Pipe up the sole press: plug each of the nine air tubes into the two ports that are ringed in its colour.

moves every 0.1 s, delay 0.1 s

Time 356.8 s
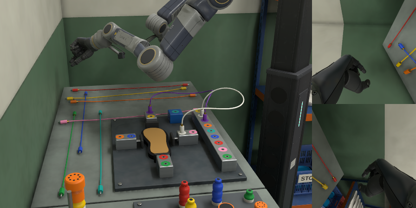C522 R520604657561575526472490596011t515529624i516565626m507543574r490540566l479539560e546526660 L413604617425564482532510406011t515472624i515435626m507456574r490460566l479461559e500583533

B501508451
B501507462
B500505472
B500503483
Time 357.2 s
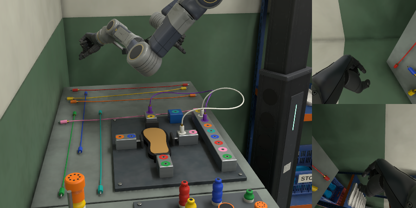C522 R530604666565575516487490599011t515529624i516565626m507543574r490540566l479539560e556526665 L417604641423564493517510402011t515472624i515435626m507456574r490460566l479461559e490583547

hold
hold
hold
hold
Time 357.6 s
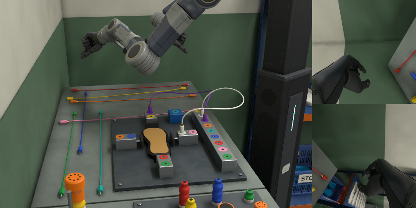C522 R530604666565575516488490599011t515529624i516565626m507543574r490540566l479539560e557526665 L418604643423564494516510402011t515472624i515435626m507456574r490460566l479461559e489583548

R502506500 L489505505
R502515499500501501500 L476512510500501500500
R501525499 L475523510
R501532500 L481533508
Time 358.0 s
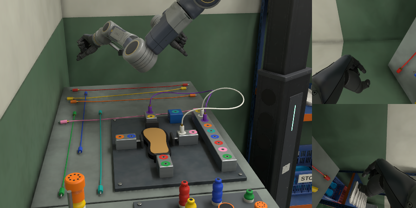C522 R530608666564575515489490599011t515529624i516565626m507543574r490540566l479539560e557528665 L411608645423564494516510402011t515472624i515435626m507456574r490460566l479461559e487581551

R502537499e496524489 L489538505
R502538499e495526486 L495539502
R502539499e497529486 L500539500
R502538500e499529486 L501537500
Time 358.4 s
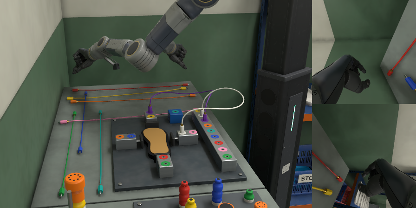C522 R530625666565575515489490599011t515529624i516565626m507543574r490540566l479539560e555539661 L406625647424564494516510402011t515472624i515435626m507456574r490460566l479461559e488582557

R502534500e499527485 L501534501
R501530500e500523485 L502530500
R501518500 L502517499
L502504499
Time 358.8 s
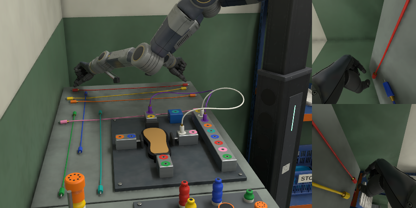C522 R530640666565575515489490599011t515529624i516565626m507543574r490540566l479539560e555551654 L406640647424564494516510402011t515472624i515435626m507456574r490460566l479461559e492587563

hold
L502498500
hold
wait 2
R502499499 L501498500
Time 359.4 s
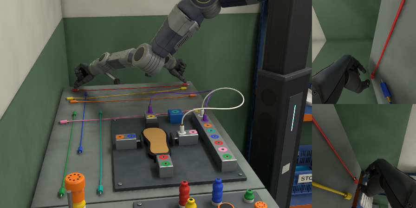C522 R530640666564575515489490599011t515529624i516565626m507543574r490540566l479539560e555552654 L406640647423564495516510402011t515472624i515435626m507456574r490460566l479461559e493588564

hold
hold
hold
R502508500500498500500t500502500i500496499 L502508500t500498500i500504499
R503517500500495500500t501511498i501488497m500501498r500500498l500500498 L503516500500501501500t501489497i502513496m500500499r500499498l500500499
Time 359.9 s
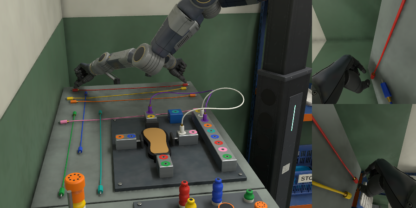C522 R530640666564575515488490599011t515529624i516565626m507543574r490540566l479539560e555553653 L406640647423564495515510402011t515472624i515435626m507456574r490460566l479461559e494588565

R503517500t500504499i500495499m499501500r500500499l500499500e505517495 L504517500t500497500i500505499m500500501r500500499l500501500
R502511501t501512497i502489497m500500498r500500498l500500498e504515496 L503511500t501489497i502511497m500500498r500500498l500500498
R502506500t500495501i499506501m500500502r500500501l500500501e502508497 L502506499t501502501i500497501m499500501r500500501l500500501
Ri499506502 L501503499500500499500t503494498i501505498m500500498r500500499l501500499
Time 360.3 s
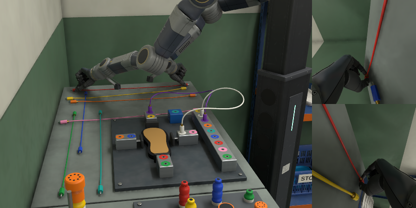C522 R531646666564575518484490598002t514534623i516559624m506544573r490540565l479539559e557557652 L406646648423563495514510402003t514467623i516442624m507456573r490460565l478461559e497590568

Rt503494502i499506501 Lt503491497i501509496m500500497r500500497l501499497
Rt503493503 Lt505494499i501507498r500500497l501499497
Rt503498502i500495500 Lt505492498i501509497m500500497r500500497l501500497
Rt503502501 Lt506489497i502511496m500500497r500500497l500500498
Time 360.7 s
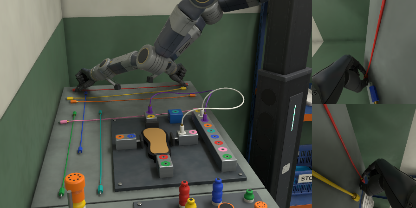C522 R531646666564575518484489598005t512534623i515564625m507544575r490540566l478539559e557557652 L406646648423564496514511402002t512466623i516442624m507456570r490460562l479460556e496589569

Rt503504501i501494500 Lt506488497i502512496m500500497l500500498
Rt503500500i500497499 Lm500500497r500499497l500500498
Rt504505498i502491497m500500499r500500499l500500499 Lm500500497r500499497l500499498
Rt504511496i502485495m500500497r500500497l501500497 Lt506487496i502513495m500500497l500499498
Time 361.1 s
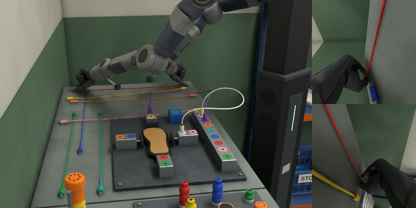C522 R531646666564575518484490598002t512536624i515561626m507544575r490540566l478539559e557558652 L407646648423564496514511402001t513465623i516442624m507456567r490460559l479460553e496589569

Rt505516495i503482494
R502501500m500500497r500500497 L501501498t507487496i502513496m500499498r500499499l500499499
R502500499t505516495m500500497r500500497l501500498 L501500498
R502498499m500500497l501500498 L501498499
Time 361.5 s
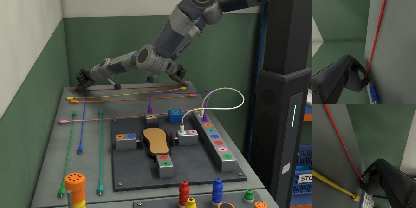C522 R531646666564575518484490598000t512536624i516559626m507544572r490540563l479539557e557558652 L407646648423564496514511402001t513465623i516442624m507456564r490459557l478459552e496589568

R502496500m500500497r500500497l500500498 L501496499t507487496i502513495m500500499r499499499l500500499
R500491500t504513496i503486495m500500497r500500497l500500498 L502491499
R499485499t502509497i501492497m500500497l500500498 L503485499t505489497i502510496r500499499
R499480499t502507498i501493498m500500497r500501498l500501498 L504479500t502494498i501505498r500499499
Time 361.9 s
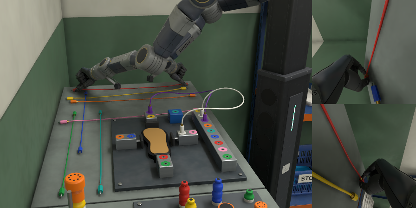C522 R531644666564575518484490598001t514536624i516558626m507544568r490540560l479539554e557556653 L407645648423564495515510402002t517466623i516442624m507455563r490458556l478458551e495589567

R498479499t501507498m500500497 L505478500t499496499i500503499r500499500
R499487500i501493498l500501499 L505486499i500504499m500500501l501500501
R501495500r500501499l500501499 Lr500500501
L501498500t500495499i501506498
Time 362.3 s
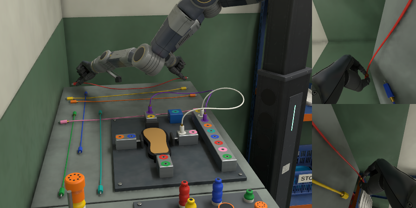C522 R529637666564575518484490598002t514535624i516559626m507544564r490541558l479541552e556551656 L408637648423564495515510402003t517466624i516441625m507455563r490457556l478458551e493588562

hold
L501499500
hold
R501498499 L502497500t500493498
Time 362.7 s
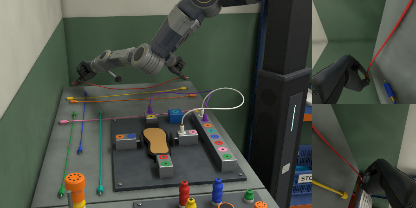C522 R529637666564575518484490598002t514535624i516559626m507544564r490542557l478541552e556551656 L408637648423564495515510402003t517467624i516442624m507455563r490457557l478458552e493587562

R501482499t500509497i501492497m500501499r499501499 L502481500i501506498
R501462499e499473514 L501460499r500500499
R500450498e499465515 L502449497
R500448496t501510497i501491497r500501499e500466512 L504449496t500493498m500500499l500500499
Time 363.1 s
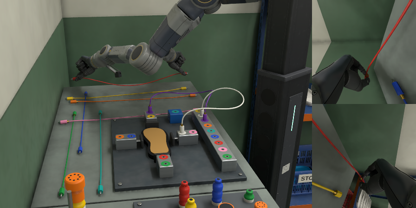C522 R529629665563575518484490598002t513535624i516559625m507545563r490542556l478541551e556545660 L408629648423564496515511402003t517466624i516442624m507455563r490457557l478458552e490585559

R495450493500497502500t502512496i502489496e500469508 L505450492500499498500
R488454492499494504500t502514496i502487496e500468505 L507453488500499495500i501507498
R482462492498491507500t502513496m500500499l500501499 L509461485501499493500t500491498i501508498
R478472492497488509500t501508498i501492498 L509471484501499491500t501489497i502510497e489482485
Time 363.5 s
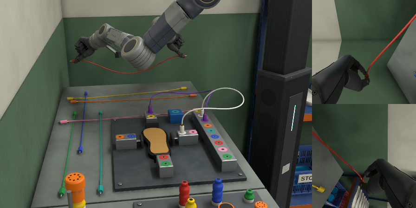C522 R525605662558578521478490597001t513536624i516559625m507545563r490543556l478541551e556527664 L410606644426568495516510402003t516466624i516442625m507455563r490457556l478458551e483577549

R476480492496486510500 L508479483501499489500t501487496i502512495
R476484491496485510500 L508483483501498489500t501489496i502512495
R477488489496486510500t501509497 L509487484501498489500t500494498i501507498
R477490488495486510500 L509489485501499489500i501506498
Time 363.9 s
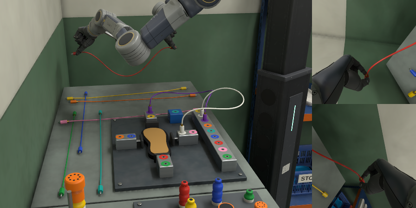C522 R515598659543586527462491592002t513535624i516559626m507545562r490543556l478542551e557521665 L414598637437577495519510402002t516466624i516442624m507455562r490457556l478458551e481572544

R477491486494486509500e503490502 L509490484501499489500
R477492484494486509500e503489501 L509491483501499489500
R478493482493485509500 L509492483502498489500
R479494481493485509500i502490497 L508493483502498490500
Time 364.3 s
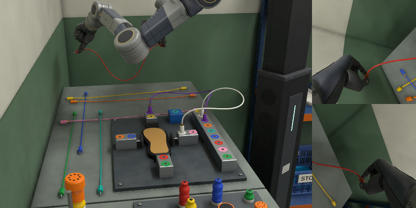C522 R503594653525593526444492583002t513535624i516559626m507545562r490543556l478542550e559517666 L418595630450587496522508403003t516466624i516442625m507455562r490457556l478458551e481569539

R480495479492486508500i501491497 L509494484501499490500
R481496478492486508500 L509494484501499489500
R482496477491486508500e502499503 L508495484502498489500
R483496475491486507500 L508496483502498489500
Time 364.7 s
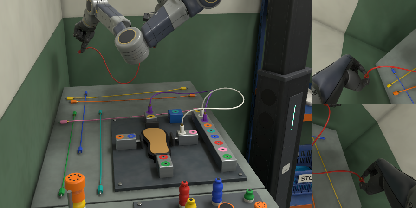C522 R493592643509598519428493569002t513535624i516559626m507545562r490543556l478542550e560516668 L422592623465594498525507403003t516466624i516442625m507455562r490457556l478458551e482568535

R485496473491486506500t502511497i502490497 L509496483502499489500e502496491
R487498472490486506500t502510497i502491497 L509496483502499490500
R488497472490486506500t501509497i501492497 L509496483502499490500
R489498472490486505500t501511497i501490497 L509497484502499489500
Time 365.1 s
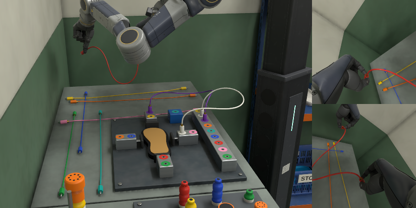C522 R485591631497600506416495553002t513535624i516559626m507545562r490543556l478542550e561517669 L426591616480598500528506404003t515466624i516442624m507455562r490457556l478458551e483568531

R491498471490486505500t501509497i501492497e501508503 L508498483502498489500
R493498470490486504500e501506502 L509498483502498490500
R495498469489486503500e501510503 L509498483502499490500
R496499469489486503500e500512502 L509498483502499489500
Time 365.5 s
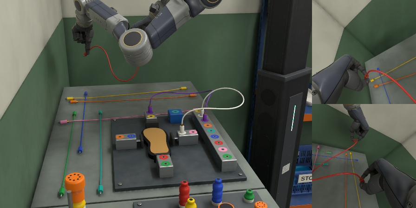C522 R480590617492599489406496535002t512535624i516559625m507545562r490543556l478542550e561520671 L430591609496600504532505405003t515466624i516442624m507455562r490457556l478458551e485568528

R498499470489486503500t502510497i501491497 L508498483502499489500
R500499469489486502500t503512497i502489497 L509499483502499489500
R502499470489486501500t502510497i501491497 L509499483503499490500
R503500470489485500500t502509498i501492498 L509499483503498490500
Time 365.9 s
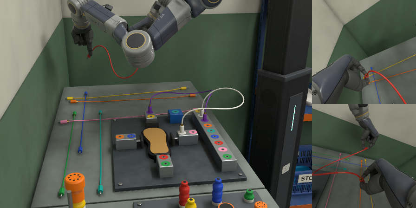C522 R479590603493596472401497514002t512536624i516559625m507545562r490543556l478542550e561526672 L434590602512599508533503406003t515466624i516442624m507455562r490457556l478458551e487569525

R505500471489486500500e499517498 L509499483503498489500e505499494
R507501471489486500500e499520497 L509500483503499489500
R509501472489486499500e499523496 L509500483502499490500
R511501473489486498500e499527494 L509500483502499490500
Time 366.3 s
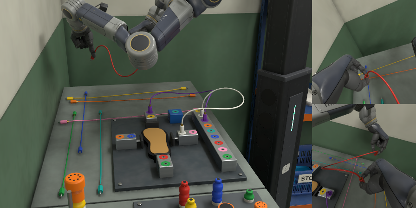C522 R481590590501590456400498493002t512536624i516560626m507545562r490543556l478542550e561534671 L438590594527595513536503407003t515466624i516442624m507455562r490457556l478458551e490570522

R512501474489485497500e500530492 L509500484503499490500
R513502475489485497500e499530489 L509501483503499490500
R514502476490486497500 L509502483503499490500
R515502478490486496500 L509502483503498489500
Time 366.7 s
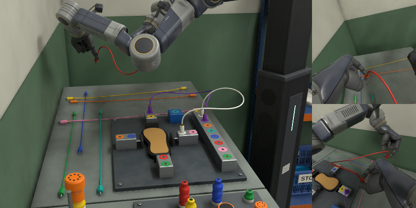C522 R486591578517581443404500472002t512536624i516560626m507545562r490543556l478542550e561546668 L442591587541589518538501407003t515466624i516442624m507455562r490457556l478458551e493571520

R516503479490485496500 L509502483503498489500
R517505480490486496500 L509504483504499490500
R513513480492488496500 L510512482503499492500
R509522480495491496500 L511520482502500494500
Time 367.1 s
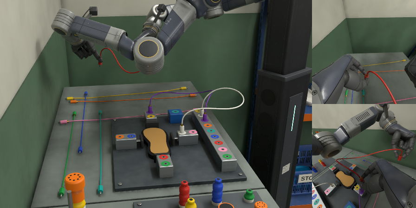C522 R493592568534570437412500452002t512536624i516560626m507545562r490543556l478542550e560557661 L446592580554580524540500408003t515466624i516442624m507455562r490457556l478458551e496573519

R505518485497495498500 L508516488501500496500
R503507494
hold
hold
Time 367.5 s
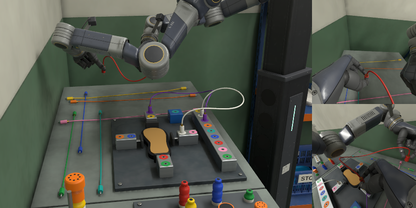C522 R495598562543565437417500444002t512536624i516560626m507545562r490543556l478542550e560562653 L448598575559576526541499409003t515466624i516442624m507455562r490457556l478458551e499576519

hold
hold
L501500499
L501500499
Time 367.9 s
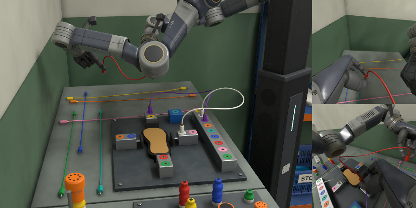C522 R495598562542565437417500444002t512536624i516560626m507545562r490543556l478542550e560562653 L448598575559576526541499409003t515466624i516442624m507455562r490457556l478458551e499576519

hold
hold
hold
B500500504
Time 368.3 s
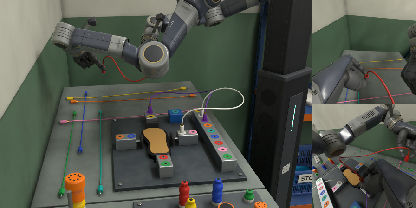C522 R495598562542565437417500444002t512536624i516560626m507545562r490543556l478542550e560562653 L448598575559576526541499409003t515466624i516442624m507455562r490457556l478458551e499576519

B499499512
B498498524
B497497535
B496497546
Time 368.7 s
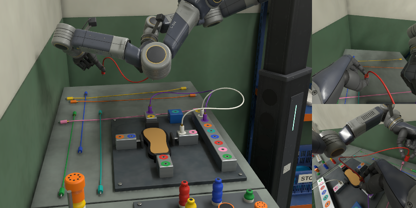C522 R497598557545565439420500440002t512536624i516560626m507545562r490543556l478542550e556562651 L449598568558576529545499411003t515466624i516442624m507455562r490457556l478458551e505576512

B495497555
B494496562
B494495568
L502499500 B494494573
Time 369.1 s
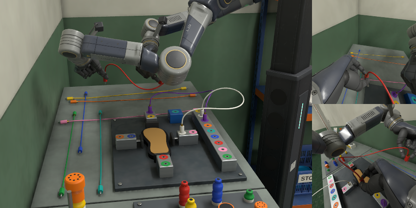C522 R503598543554565447429500429002t512536624i516560626m507545562r490543556l478542550e549562645 L455598546553576537558499418003t515466624i516442624m507455562r490457556l478458551e516576500

R502499501 B493494576
B493495577
B493495577
B494495575
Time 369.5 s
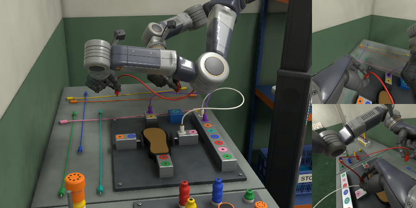C522 R518598523565565460448500415002t512536624i516560626m507545562r490543556l478542550e538562632 L470598515543576548575499434003t515466624i516442624m507455562r490457556l478458551e540576484

B494495571
B494495565
B495495558
B496496549
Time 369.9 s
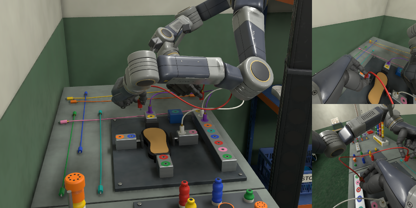C522 R535599507572565475467500405002t512536624i516560626m507545562r490543556l478542550e532562618 L490598488532576556588499452003t515466624i516442624m507455562r490457556l478458551e565576474

B497497540
B497498530
B498499519
hold
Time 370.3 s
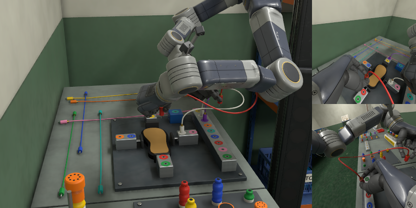C522 R547598500574565485480500402002t512536624i516560626m507545562r490543556l478542550e529562610 L504598476524576560593499463003t515466624i516442624m507455562r490457556l478458551e580576471

hold
hold
hold
hold
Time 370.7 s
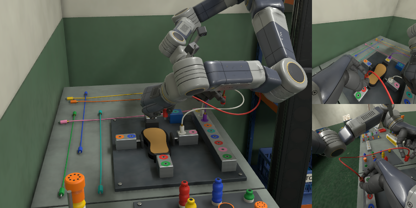C522 R548598499574565486481500402002t512536624i516560626m507545562r490543556l478542550e529562609 L506598475524576560593499465003t515466624i516442624m507455562r490457556l478458551e582576471

hold
R500520501501500499500 L500520503501500501500
R498541502 L498541504502501501500
R499548502501500499500 L499549504
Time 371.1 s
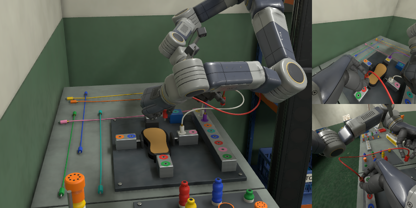C522 R548602499575565486481501402002t512536624i516560626m507545562r490543556l478542550e530564608 L506601475523576560594500465003t515466624i516442624m507455562r490457556l478458551e582577472

R500546502t502511496i502489497 L500546502t501491497i501508497e496508508
R501543502t502513495i502487496 L501541502t502489497i502510497e496506506
R501536501t502515495i502486495 L502534501t502487496i502512496e494505505
R502520501t503516494i503484494 L502520501t502490497i502510497e496502503
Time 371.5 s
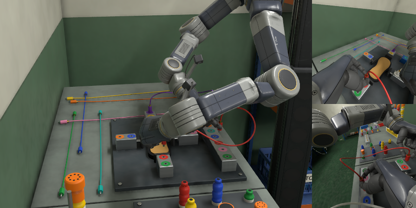C522 R547622499576564487481502402001t513536624i516559626m507545562r490543556l478542550e537571603 L505622476524575562593501464002t515466624i516442624m507455562r490457556l478458551e579582476

R501506501t503518493i503482493 Lt502492498i501509497
Rt503512496i502488496 Lt501494499i500507498
Rt502508497i500492497
Lt501493498i501506498
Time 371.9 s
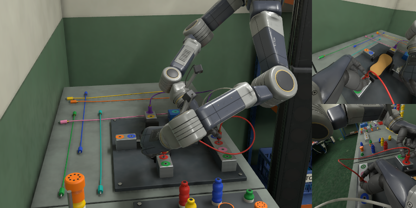C522 R547628499575564487481502402001t512537624i516559626m507545562r490543556l478542550e540572600 L505627476523575561593501464003t516466624i516442625m507455562r490457556l478458551e579582477

Lt501491498i501508498
L501499501500500501500
hold
hold
